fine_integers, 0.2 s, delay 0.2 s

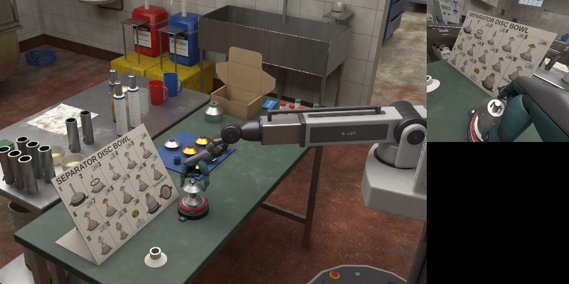R 682 345 106, -6 40 -92, 99 11 -2, 39, tips 15 5 122, 15 83 123, 7 34 80, -8 30 72, -18 31 65. Base. Camera 96 1568 1077, 33 -80 -51, -92 -39 1
68195,34532,10567,-18695,-20797,-3669,3894,1493,465,12226,1512,8310,12268,661,3407,7981,-823,2976,7246,-1764,3124,6491,0,0,0

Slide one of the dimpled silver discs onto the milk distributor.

68151,34515,9975,-18719,-20780,-3669,2394,1529,755,12207,1557,7915,12349,661,3507,8284,-815,3006,7408,-1662,3126,6676,0,1,0
